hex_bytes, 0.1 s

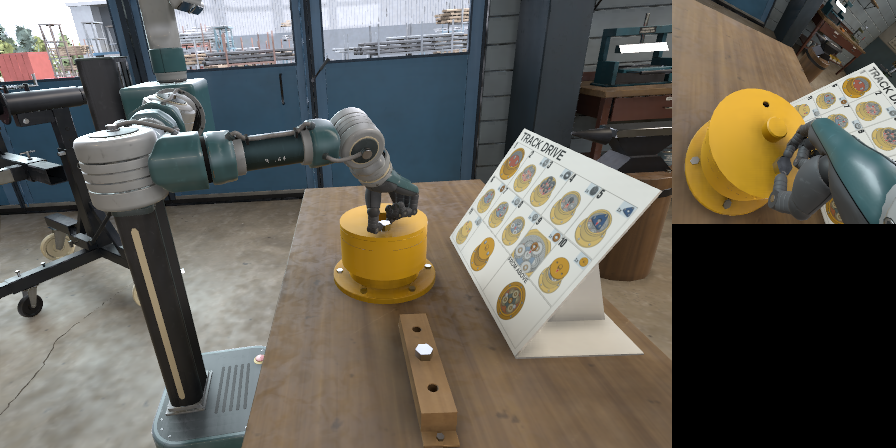R 76 320 695, -1 100 1, 65 0 76, 12, tips 17 26 106, 18 63 108, 6 44 74, -10 40 66, -21 39 59. Base. Camera 453, -2 40 92, 100 6 0

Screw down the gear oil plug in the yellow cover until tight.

7FF7F68078047FC9FFFFF81687D7B381F7997A58008007F38008007F38068007F2800800800
